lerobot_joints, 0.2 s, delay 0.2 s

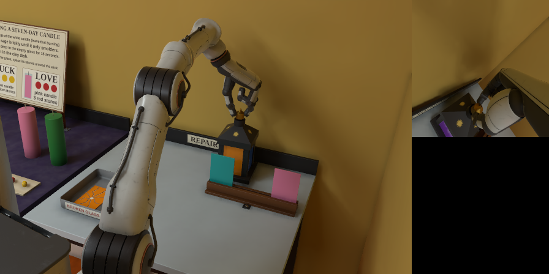R joints -17 38 53 -63 93 49, 788 103 1100, 1 2 -100, 58 -82 -1, 10, tips 20 46 176, 23 89 177, 9 64 89, -14 61 79, -31 59 72. Torso joints 488. Base. Camera -410 -451 1667, 77 44 -45, 51 -86 4
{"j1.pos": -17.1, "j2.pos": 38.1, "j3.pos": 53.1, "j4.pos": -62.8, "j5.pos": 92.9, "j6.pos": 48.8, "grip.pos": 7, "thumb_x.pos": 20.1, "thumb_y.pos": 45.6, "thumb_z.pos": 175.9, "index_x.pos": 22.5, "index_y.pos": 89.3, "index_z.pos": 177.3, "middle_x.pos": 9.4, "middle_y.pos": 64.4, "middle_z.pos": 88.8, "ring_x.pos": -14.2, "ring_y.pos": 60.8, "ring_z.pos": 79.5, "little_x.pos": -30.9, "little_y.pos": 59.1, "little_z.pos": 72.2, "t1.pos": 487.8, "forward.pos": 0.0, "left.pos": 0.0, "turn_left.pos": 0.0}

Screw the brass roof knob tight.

{"j1.pos": -18.3, "j2.pos": 48.1, "j3.pos": 36.6, "j4.pos": -74.0, "j5.pos": 113.0, "j6.pos": 47.1, "grip.pos": 0, "thumb_x.pos": 23.4, "thumb_y.pos": 60.5, "thumb_z.pos": 171.9, "index_x.pos": 23.4, "index_y.pos": 77.7, "index_z.pos": 174.2, "middle_x.pos": 9.4, "middle_y.pos": 64.0, "middle_z.pos": 89.2, "ring_x.pos": -14.6, "ring_y.pos": 60.6, "ring_z.pos": 79.6, "little_x.pos": -30.3, "little_y.pos": 58.9, "little_z.pos": 72.8, "t1.pos": 487.9, "forward.pos": 0.0, "left.pos": -0.1, "turn_left.pos": 0.0}
